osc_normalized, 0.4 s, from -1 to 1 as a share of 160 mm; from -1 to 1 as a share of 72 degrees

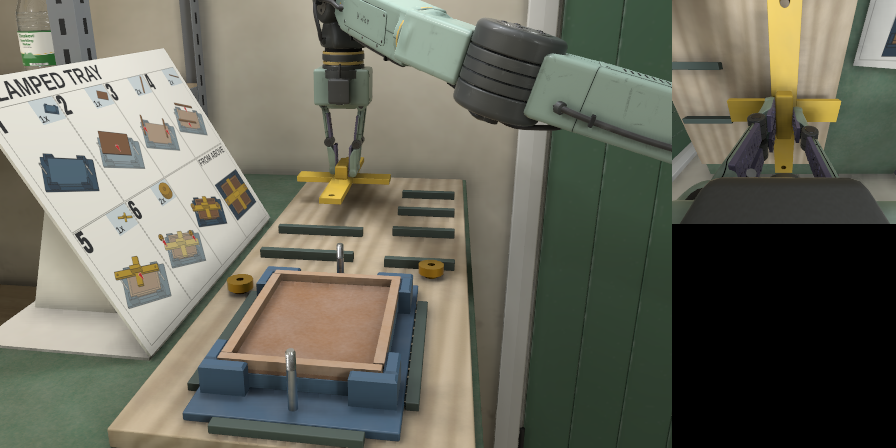R 637 -503 84, 1 0 -100, 93 -36 1, 19. Base. Camera 839 457 326, -18 -93 -33, -98 20 -2

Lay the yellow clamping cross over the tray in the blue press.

[0.177, 0.667, 0.099, 0.000, 0.000, 0.000, 1.00, 0.000, 0.000, 0.000]
